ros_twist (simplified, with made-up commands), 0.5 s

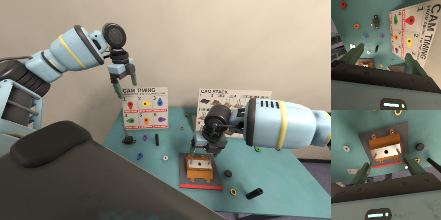R 385 4 141, -4 -1 -100, 42 -91 -1, 91. L 416 404 340, 1 -1 -100, 98 17 1, 110. Base. Camera 92 39 598, 68 35 -65, 46 -89 0

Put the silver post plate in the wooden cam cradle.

right_twist: {linear: {x: -0.010, y: -0.001, z: -0.006}, angular: {x: 0.03, y: -0.07, z: 0.00}}
right_gripper: {position: 0.080}
left_twist: {linear: {x: 0.000, y: 0.000, z: 0.000}, angular: {x: 0.00, y: 0.00, z: 0.00}}
left_gripper: {position: 0.110}
cmd_vel: {linear: {x: 0.000, y: 0.000}, angular: {z: 0.000}}
